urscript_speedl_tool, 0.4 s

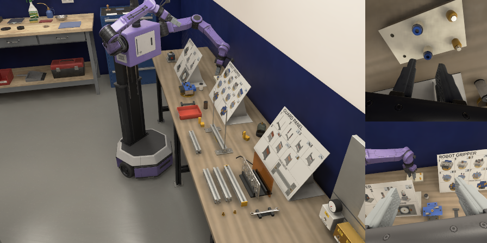R -48 579 2099, 79 57 23, 28 0 -96, 94. L 266 1054 2347, -19 98 7, -33 0 -94, 36. Base. Camera 1138, -1 54 84, 100 2 0

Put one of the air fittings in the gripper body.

speedl(in_tool([0.000, 0.000, 0.000, 0.00, 0.00, 0.00]), a=5) # right
rq_move(0) # right
speedl(in_tool([0.006, 0.000, 0.030, 0.00, 0.00, 0.00]), a=5) # left
rq_move(159) # left
set_base([0.000, 0.000, 0.000])
